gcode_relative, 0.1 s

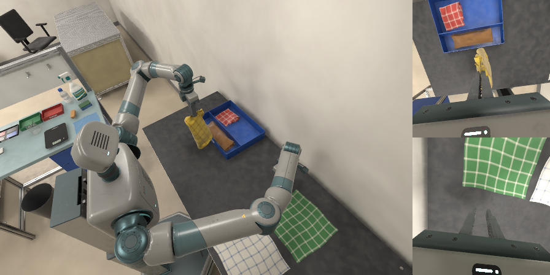R 741 -86 95, -6 -2 -100, -97 -25 7, 30. L 446 351 346, 1 1 -100, 18 -98 0, 3. Base. Camera 320 -497 1150, 12 63 -77, 93 -35 -13

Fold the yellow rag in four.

T2 G91 G1 X-0.3 Y-0.4 Z-0.1 A0.0 B0.0 C0.0 S0.0
